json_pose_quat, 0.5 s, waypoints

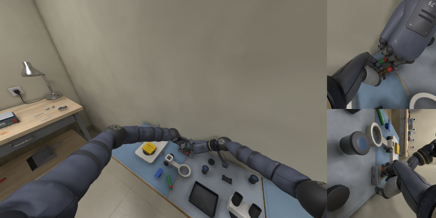R 640 -58 38, 56 18 -81, -39 92 -7, 21, tips 15 22 124, 14 73 125, 7 43 74, -10 40 66, -21 39 60. L 627 16 19, -17 -14 -98, -94 32 12, 1, tips 16 -37 123, 16 -62 125, 7 -44 65, -10 -41 58, -21 -40 53. Camera 131 24 677, 81 23 -55, 27 -96 0
{"right": {"position": [0.640, -0.058, 0.038], "rotation": [0.306, -0.199, 0.930, 0.030], "gripper": 0.021, "thumb": [0.015, 0.022, 0.124], "index": [0.014, 0.073, 0.125], "middle": [0.007, 0.043, 0.074], "ring": [-0.010, 0.040, 0.066], "little": [-0.021, 0.039, 0.060]}, "left": {"position": [0.627, 0.016, 0.019], "rotation": [0.111, 0.582, -0.806, 0.007], "gripper": 0.001, "thumb": [0.016, -0.037, 0.123], "index": [0.016, -0.062, 0.125], "middle": [0.007, -0.044, 0.065], "ring": [-0.010, -0.041, 0.058], "little": [-0.021, -0.040, 0.053]}}

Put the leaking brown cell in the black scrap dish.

{"right": {"position": [0.640, -0.061, 0.021], "rotation": [0.295, -0.199, 0.934, 0.015], "gripper": 0.023, "thumb": [0.014, 0.022, 0.124], "index": [0.018, 0.076, 0.127], "little": [-0.021, 0.040, 0.059]}, "left": {"position": [0.629, 0.016, 0.025], "rotation": [0.113, 0.581, -0.806, 0.006], "gripper": 0.000, "thumb": [0.022, -0.076, 0.099], "index": [0.025, -0.017, 0.096], "middle": [0.007, -0.045, 0.062], "ring": [-0.010, -0.041, 0.057], "little": [-0.021, -0.041, 0.051]}}
